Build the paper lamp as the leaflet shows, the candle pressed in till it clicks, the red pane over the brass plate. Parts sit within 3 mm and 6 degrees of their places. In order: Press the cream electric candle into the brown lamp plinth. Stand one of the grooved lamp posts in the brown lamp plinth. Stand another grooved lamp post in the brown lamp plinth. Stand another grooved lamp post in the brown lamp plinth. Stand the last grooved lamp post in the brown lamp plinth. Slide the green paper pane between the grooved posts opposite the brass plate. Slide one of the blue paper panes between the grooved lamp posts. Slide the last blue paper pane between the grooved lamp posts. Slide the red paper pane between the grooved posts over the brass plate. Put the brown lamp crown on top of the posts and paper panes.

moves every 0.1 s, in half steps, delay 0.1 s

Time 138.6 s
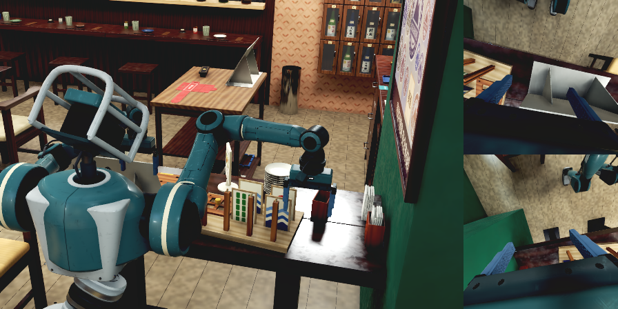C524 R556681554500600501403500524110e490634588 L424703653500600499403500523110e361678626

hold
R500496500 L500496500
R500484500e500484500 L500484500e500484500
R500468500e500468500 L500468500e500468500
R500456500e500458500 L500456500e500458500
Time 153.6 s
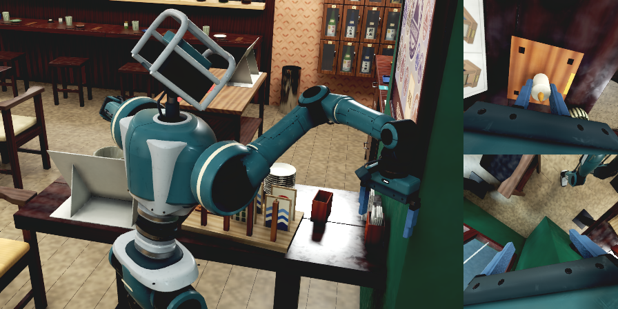C524 R589654497501600501439500579110e558607565 L430747739499600500523500597032e399655682

L503508501
L499510498
L500510500
L500510500
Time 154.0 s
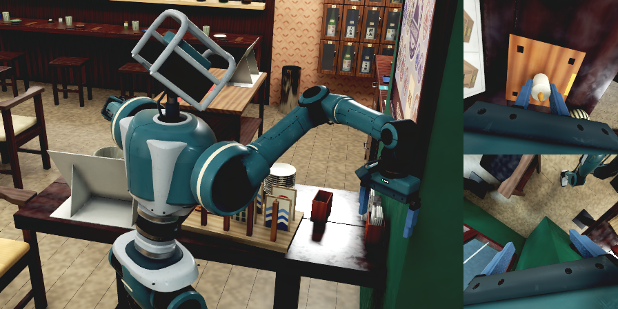C524 R589654497501600501439500579110e558607565 L431749739499600500523500597032e400656683

L500510500
L500510500
L500508500
L500508500
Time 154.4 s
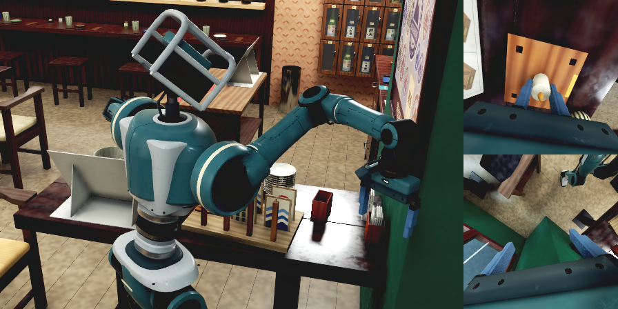C524 R589654497501600501438500579110e558607565 L431751739499600500523500597032e401657683

hold
hold
L500502500500500500500
hold
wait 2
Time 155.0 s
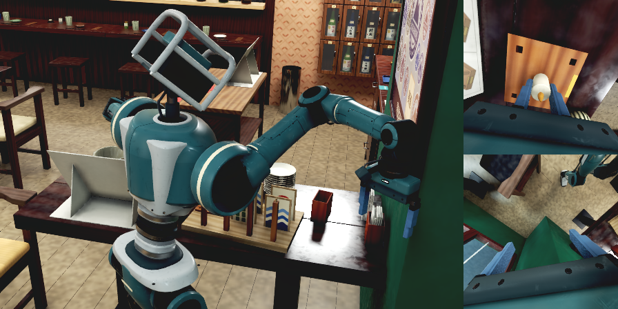C524 R589654497501600501439500579110e558607565 L431751739499600500523500597032e401657683

L500500500
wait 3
L500500500500500500526
hold
hold
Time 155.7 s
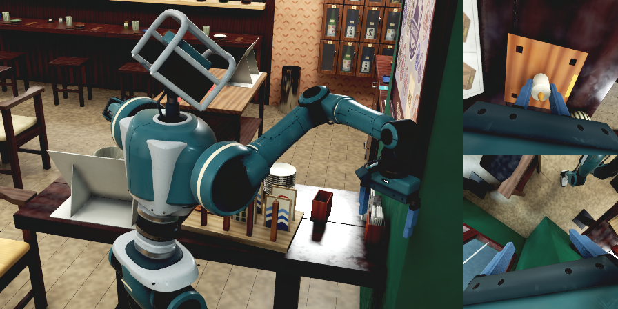C524 R589654497501600501439500579110e558607565 L431751739499600500523501597037e401657683

hold
hold
hold
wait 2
L500482500
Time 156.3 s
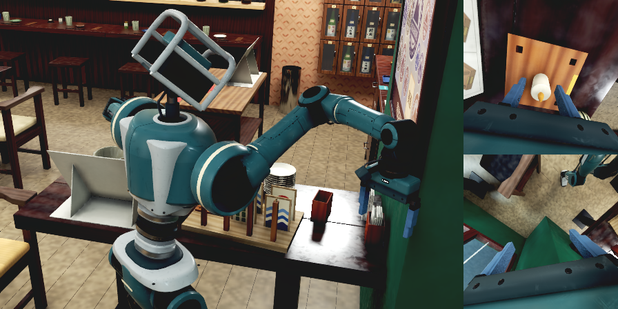C524 R589654497501600501439500579110e558607565 L431751739499600500523500597058e401657683

L498458501
L497432499502500499500
L500414500
L500404500
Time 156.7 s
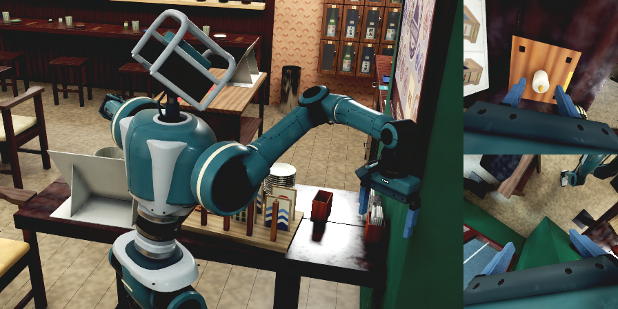C524 R589654497501600501439500579110e558607565 L431740739500600501523499597058e395650681

L501402497499500498486
L507406486
L516418470
L532446446498502501500
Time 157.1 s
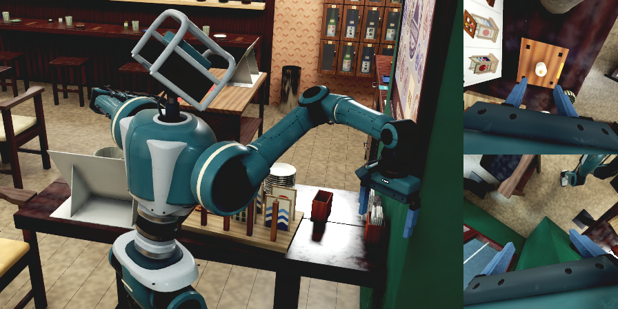C524 R589654497501600501439500579110e558607565 L432719737501600501523499597045e388644677

L546476427498504501500
L551494419500504500500
L552500414500504500500
L551500412
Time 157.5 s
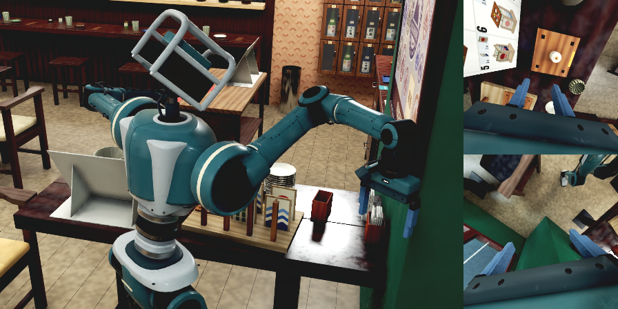C524 R589654497501600501439500579110e558607565 L440713724500600501525499597044e385642675

L552502414497504499500
L552502414497504499500
L552502414500504500500
L552500414500504500500
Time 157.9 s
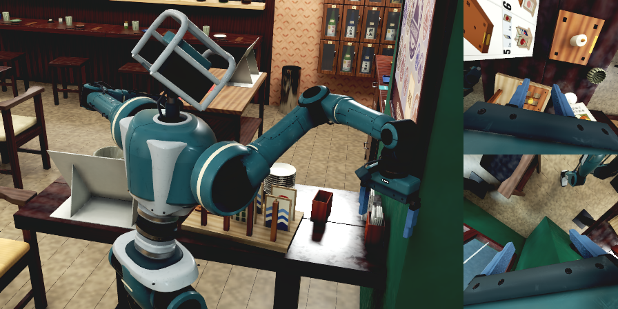C524 R589654497501600501439500579110e558607565 L452713704500600501528499596044e385641675

L552500416497504499500
L552502416497504499500
L552502414500504500500
L552500414500504500500
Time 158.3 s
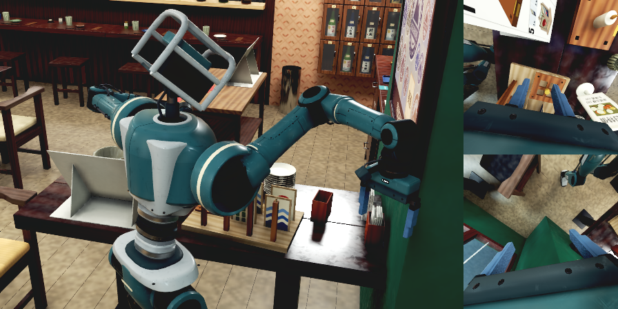C524 R589654497501600501438500579110e558607565 L465714683500600501531499595044e392646680

L552500416500504500500e555526529
L549502419500504500500e563526528
L547502425e569526526
L535502443497502499500
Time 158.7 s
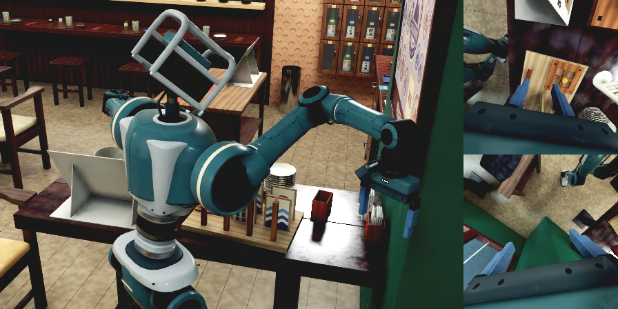C524 R589654497501600501439500579110e558607565 L476714665500600501534499594044e406653686

L524500462
L511500480500502500500
hold
hold
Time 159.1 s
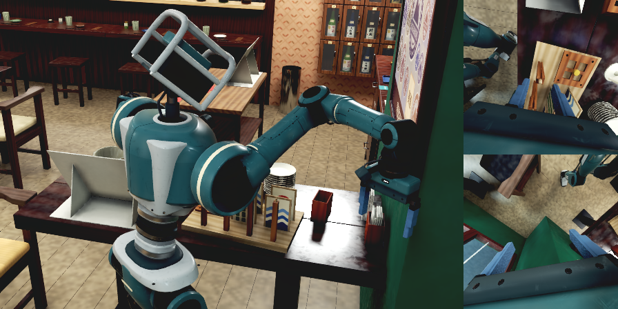C524 R589654497501600501439500579110e558607565 L480714658501600501535499594044e411655687

hold
L498522501498500501500
L498548501
L498568501498500501500
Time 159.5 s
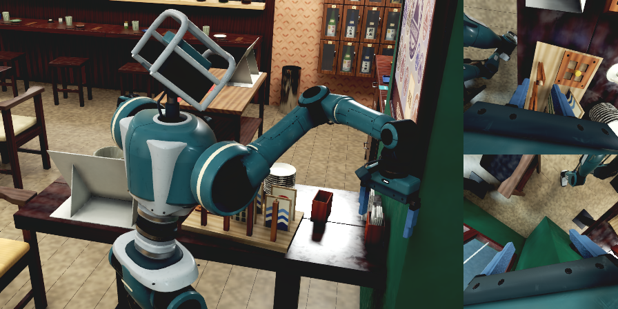C524 R589654497501600501438500579110e558607565 L480717657500600500535500594044e411655687

L498576501
L499564498
L500544500
L500524500
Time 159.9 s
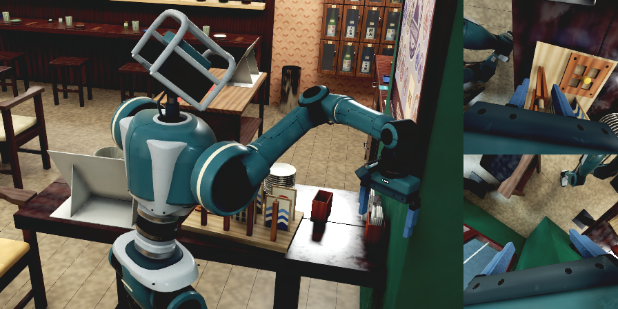C524 R589654497501600501439500579110e558607565 L480732657500600499535501594044e412661686

hold
hold
L500498500500500500460
L500498500500500500460
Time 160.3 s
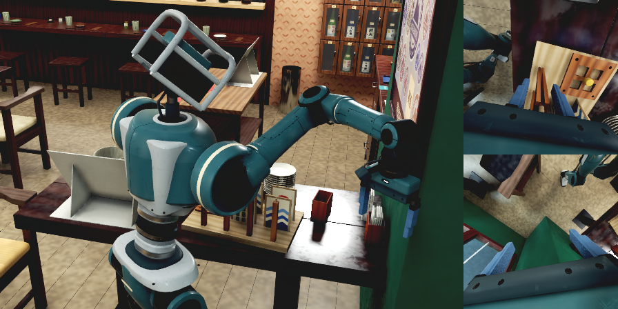C524 R589654497501600501439500579110e558607565 L480734657500600500535500594041e413662686

L500500500500500500460
hold
hold
hold
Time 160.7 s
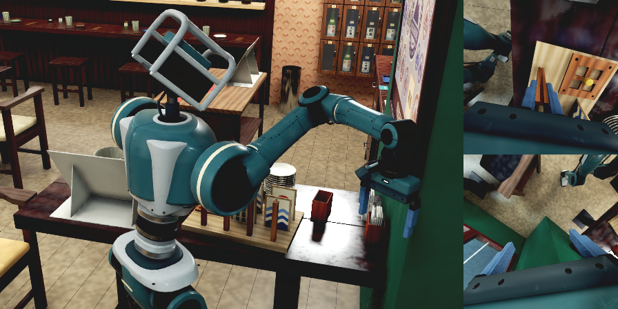C524 R589654497501600501439500579110e558607565 L480734657500600500535500594018e413662686

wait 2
L500476500
L498450501
L497428508
L494416517
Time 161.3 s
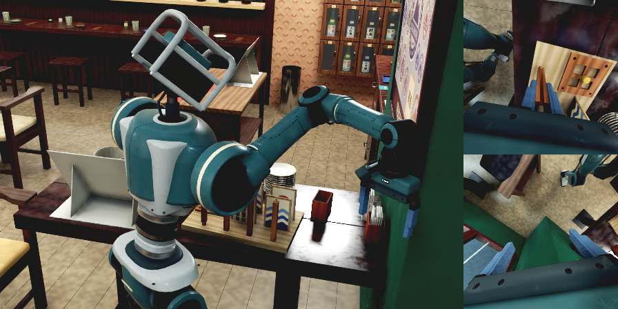C524 R589654497501600501439500579110e558607565 L480728657500600500535500594018e412660686

L484428545500498500500
L474452573
L467476589500496500500
L467494593500496500500
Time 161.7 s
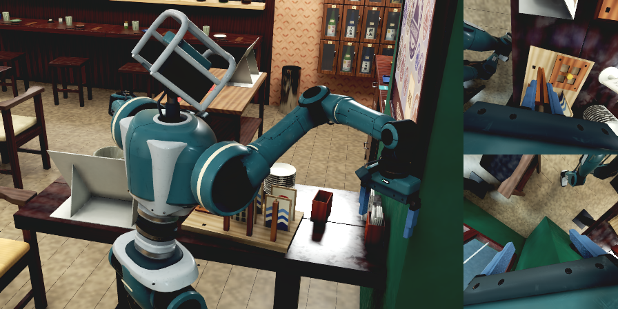C524 R589654497501600501438500579110e558607565 L475712670500600499534500594018e401650684

L466500598500496500500
L466500598501496502500
L466500596501496502500
L466500596502496499500
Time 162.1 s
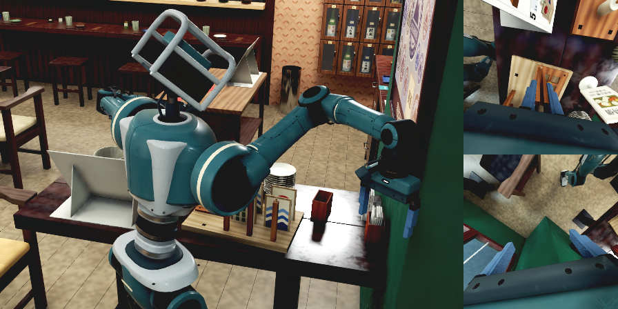C524 R589654497501600501438500579110e558607565 L469712689500600499531501595018e395647681

L465500599502496499500
L466500596500496500500
L467500595501496502500
L467500595503496501500
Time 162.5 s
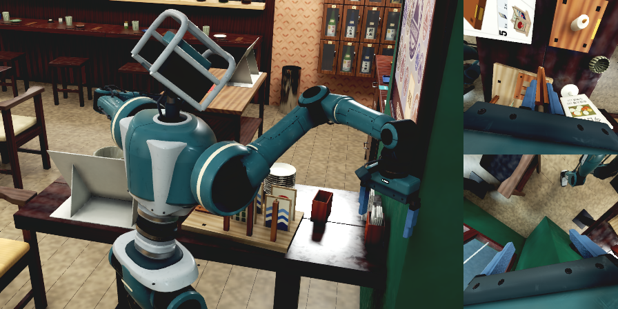C524 R589654497501600501439500579110e558607565 L461712710500600499528501596018e393646680

L467500595502496499500
L466500596502496499500
L467502595502496499500e535508518
L469508593501496502500e544510517
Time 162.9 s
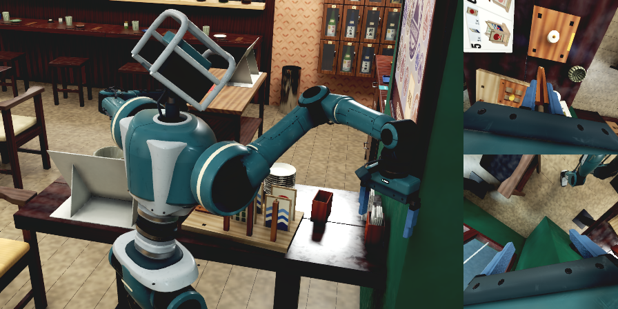C524 R589654497501600501439500579110e558607565 L452712734501600499525501597018e400649684

L475530577503496501500e546514518
L481552555
L491552530
L497544510
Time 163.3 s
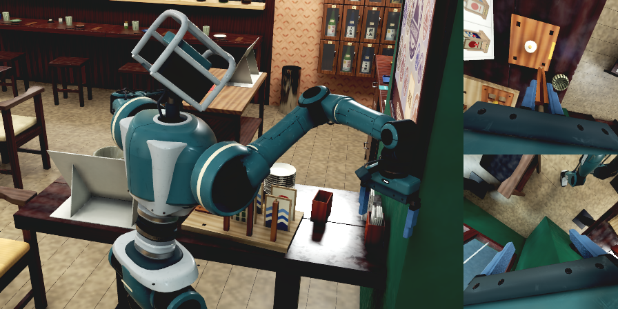C524 R589654497501600501439500579110e558608565 L447719749501600499523500597018e407652686

L503526501
hold
hold
hold
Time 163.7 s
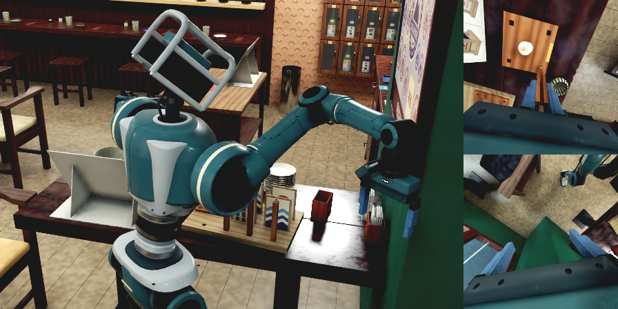C524 R589654497501600501439500579110e558608565 L447725750500600500523500597018e409654687

L500502500
L502506499
L502510499
L502510499
L502510499
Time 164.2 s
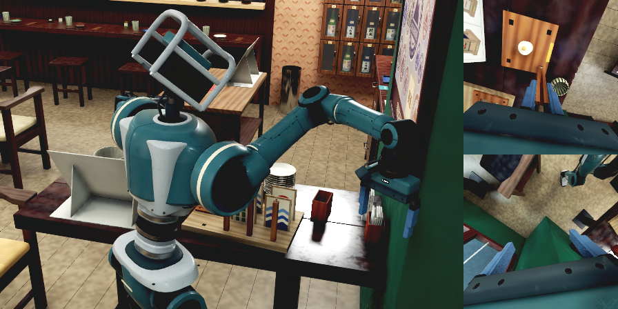C524 R589654497501600501439500579110e558608565 L447726750500600500523500597018e410654687

L500510500
L500510500
L500510500
L500510500
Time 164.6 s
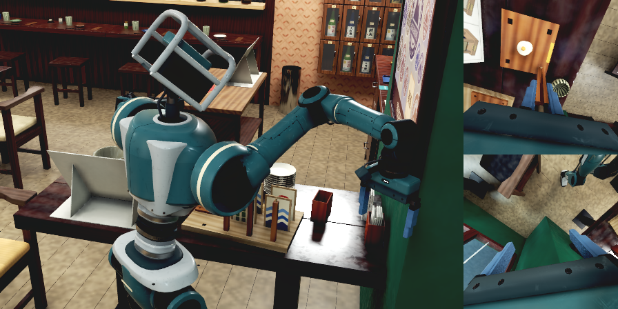C524 R589654497501600501438500579110e558608565 L447729750500600500523500597018e411655687

L500508500
L500508500
L500510500
L500510500
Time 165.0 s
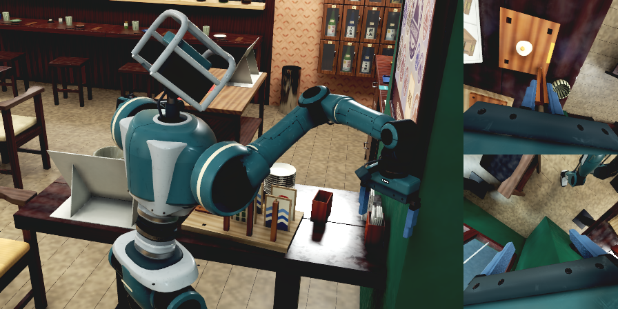C524 R589654497501600501438500579110e558608565 L447730750500600500523500597018e411656687

L500510500
L500510500
L500500500
hold
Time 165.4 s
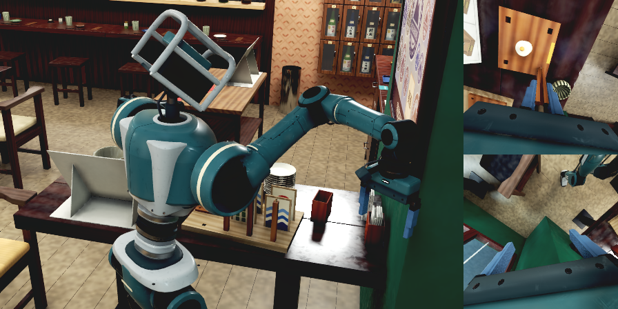C524 R589654496501600501439500579110e558608565 L447731750500600500523500597018e411656687

hold
hold
hold
hold
L500500500498500501524
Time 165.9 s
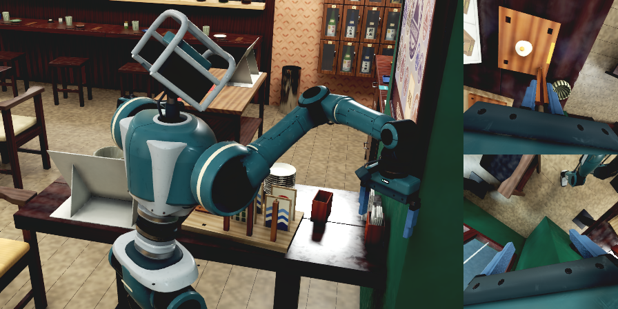C524 R589654497501600501439500579110e558608565 L447731750500600500523500597018e411656687

hold
hold
hold
hold
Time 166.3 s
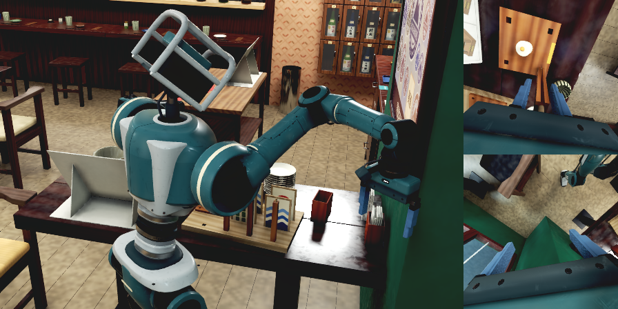C524 R589654497501600501439500579110e558608565 L447731750500600499523501597041e412657687

hold
hold
hold
hold
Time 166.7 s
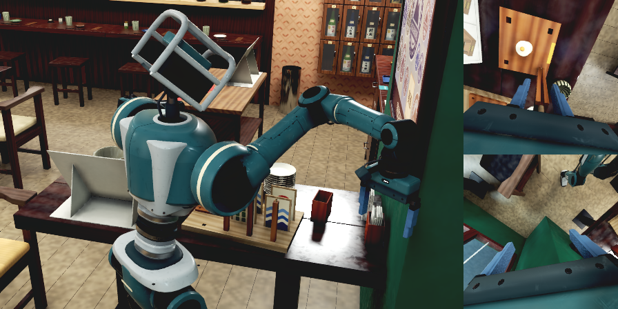C524 R589654497501600501439500579110e558608565 L447731750500600499523501597042e412657687

hold
L500478500
L500450500
L498424501502500499500
L502410495502498499505
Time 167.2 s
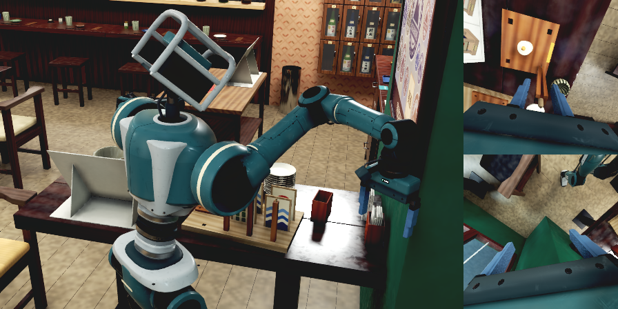C524 R589654497501600501439500579110e558608565 L447726750500600499523501597042e410655687

L512416476500488500500
L524432453500480500500
L536460434500474500500
L543486420498468501500
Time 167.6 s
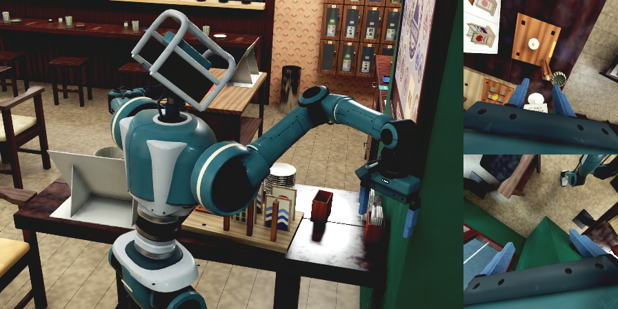C524 R589654497501600501439500579110e558608565 L451707743500600501512499599047e402648684

L545500415497464499500
L545502415499464498503
L545502415497464499500
L547502414497464499497
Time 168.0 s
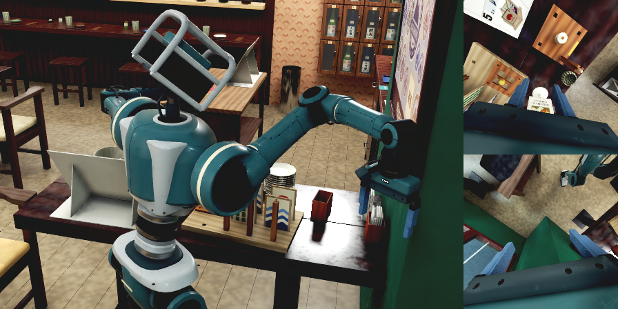C524 R589654497501600501439500579110e558608565 L461706724500600501486499599050e398647683

L547502414498464501500
L547502414498466501500
L548502416499466498500e516500508
L545502415499464498500
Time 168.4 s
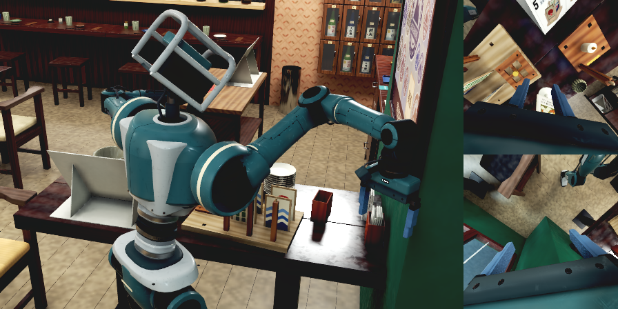C524 R589654497501600501439500579110e558608565 L470706707499600501463499593044e399648683

L545500415497464499500
L545502415497464499500
L546500417498464501500
L545500415498464501500
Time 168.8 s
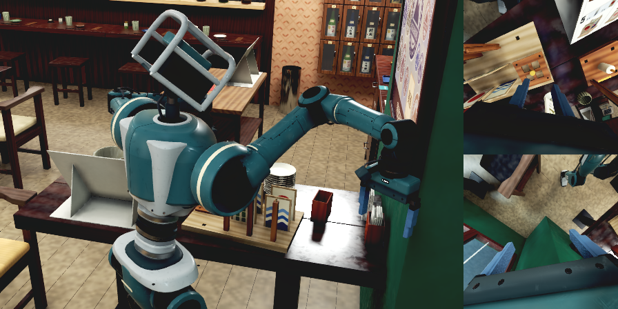C524 R589654497501600501439500579110e558608565 L480706688500600501439499579044e405650686

L547500414499464498500
L545500415499464498500
L546500417499464498500
L546502417500466500500e578516507
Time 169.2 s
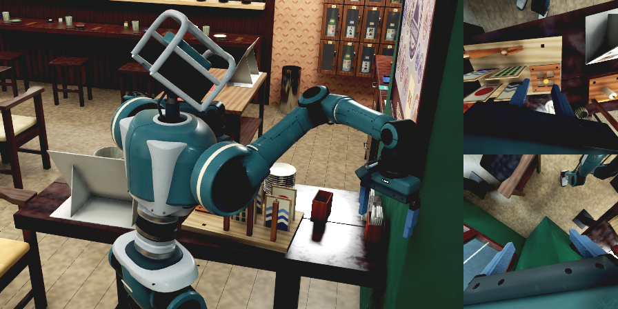C524 R589654497501600501439500579110e558608565 L492706667500600501418500557044e422656689

L543508420498468501500
L539516430497470499500
L523528456499480498500
L510534481500492500500
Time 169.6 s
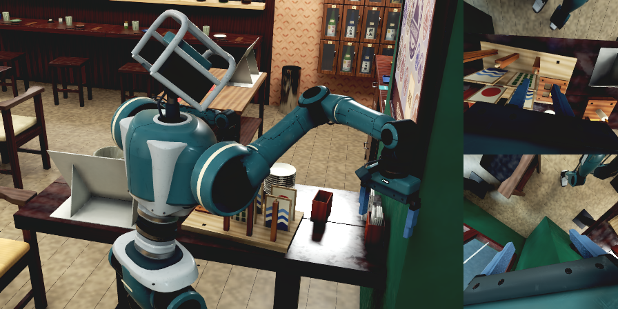C524 R589654497501600501439500579110e558608565 L501709651500600500407500536044e437660689

L502524495
hold
hold
hold
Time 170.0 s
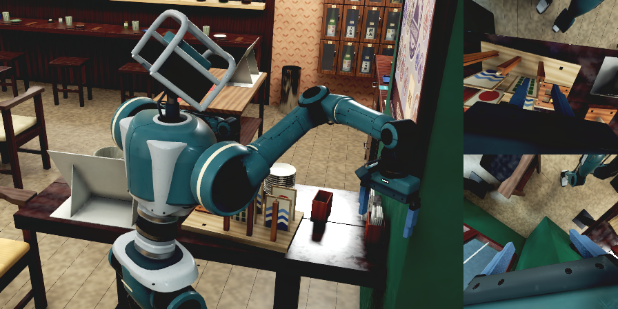C524 R589654497501600501438500579110e558608565 L501713650500600500406500535044e438662688

L500524500
L500552500499500498500
L500572500
L498578501
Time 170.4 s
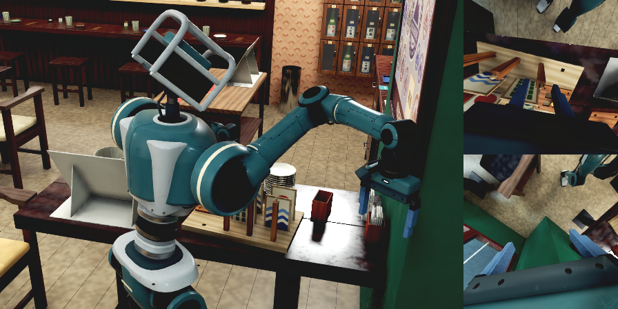C524 R589654497501600501439500579110e558608565 L501721649500600500406500535044e437664688

L500566500
L500548500
L500524500
L500508500
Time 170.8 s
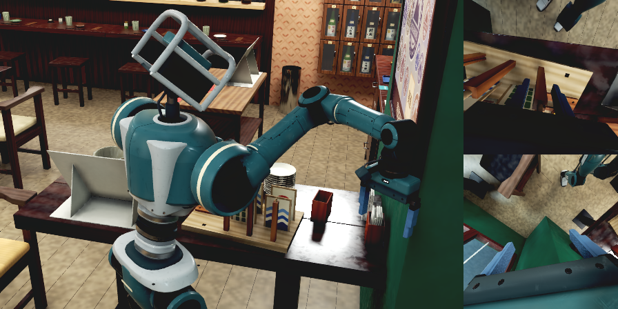C524 R589654497501600501439500579110e558608565 L501734649500600500406500535044e436671686

L500500500
L500500500500500500460
L500498500500500500460
L500498500500500500461
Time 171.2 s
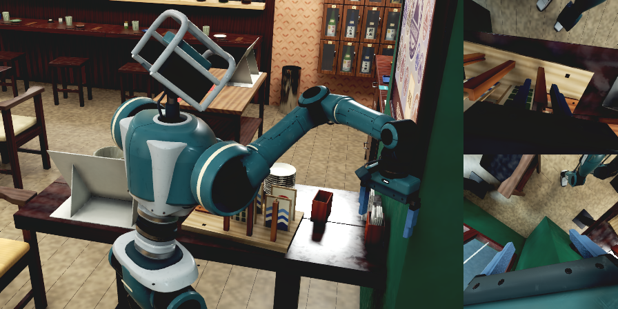C524 R589654497501600501439500579110e558608565 L501734650500600500406500535034e436671686

hold
L500500500
hold
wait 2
L500478500e504484505
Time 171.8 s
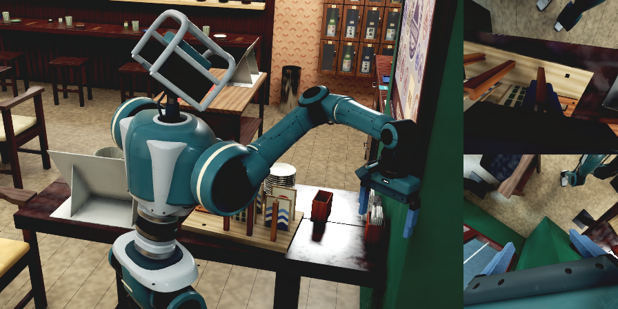C524 R589654497501600501439500579110e558608565 L501734649500600500406500535018e436671686

L498452501
L492428507501504502500
L484418519501508502500
L470428543498518501500
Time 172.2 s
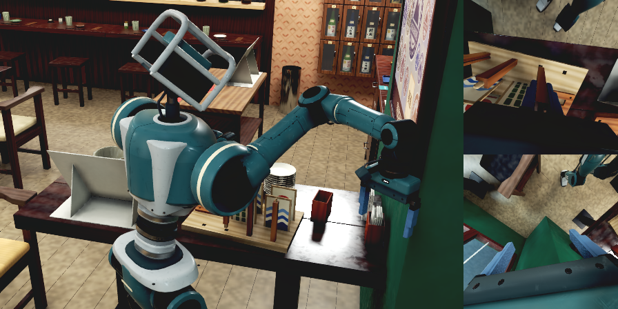C524 R589654497501600501439500579110e558608565 L500724650500600500407500536018e435666687

L455450564498528501500
L444474575501532502500
L439494579501534502500
L437500579501534502500
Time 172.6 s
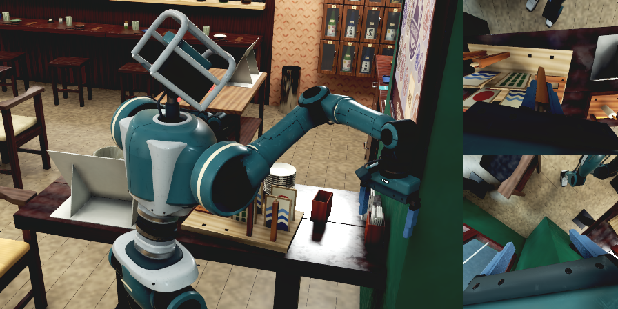C524 R589654497501600501438500579110e558608565 L491713663500600500415500553018e421657689

L437500578500534500500
L435500574500536500500
L433500575503536501500
L432500573503536501500
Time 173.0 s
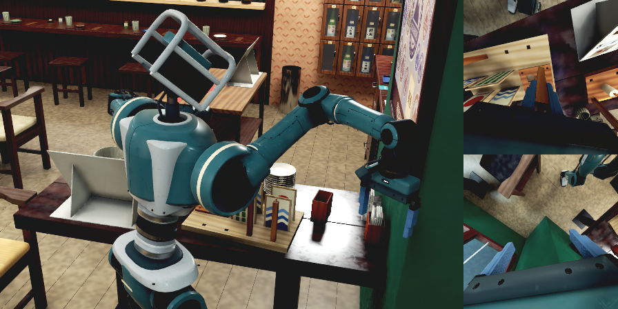C524 R589654497501600501439500579110e558608565 L477713680500600499432501573018e402651685

L431500569500534500500
L428500568500534500500
L426500567501536502500
L425500565501536502500
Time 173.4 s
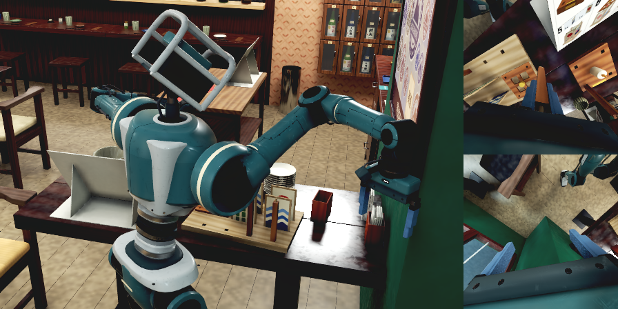C524 R589654497501600501439500579110e558607565 L461713695500600500454500589018e389644678

L424500563500536500500
L421502560501536502500
L420502558503534501500e471488477
L418500559502534499500e476492477
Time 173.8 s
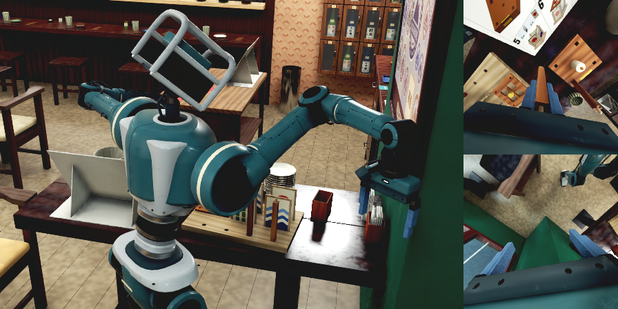C524 R589654497501600501439500579110e558607565 L444713710500600500479500598018e382639672

L418498557500536500500
L416502554501536502500
L419508550501534502500
L433530542501530502500
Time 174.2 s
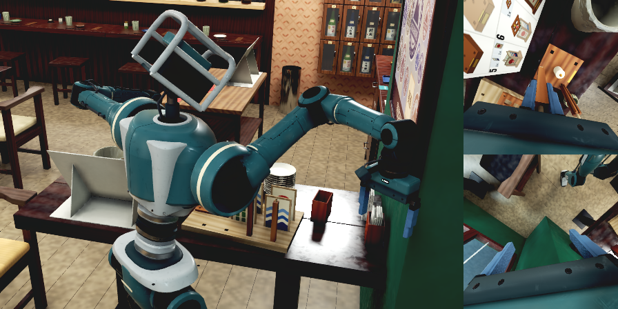C524 R589654497501600501439500579110e558608565 L426713722500600500506500600018e378638668

L450550531502522499500
L474552517502512499500
L491542506
L501522502
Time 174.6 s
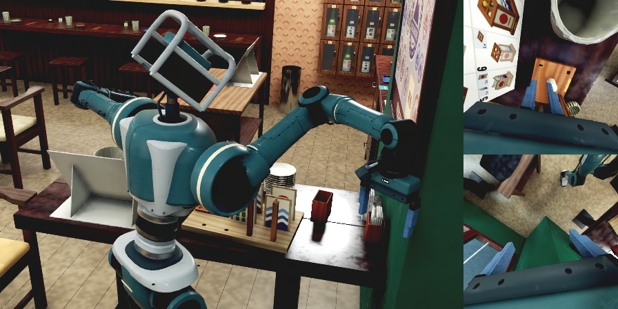C524 R589654497501600501439500579110e558608565 L414723729500600500523500597018e379639670

L500506500
hold
hold
hold
L500504500497500499500
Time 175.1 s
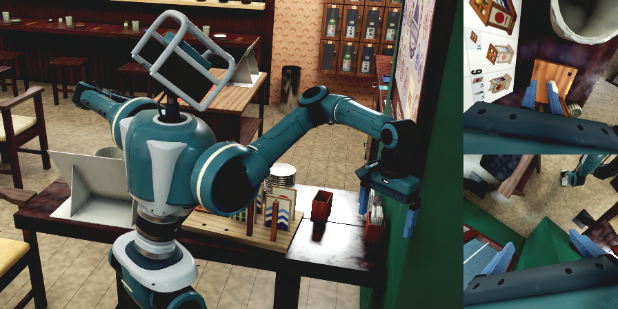C524 R589654497501600501439500579110e558608565 L414725729500600501523499597018e379639670

L500506500
L502508499
L502510499
L500510500
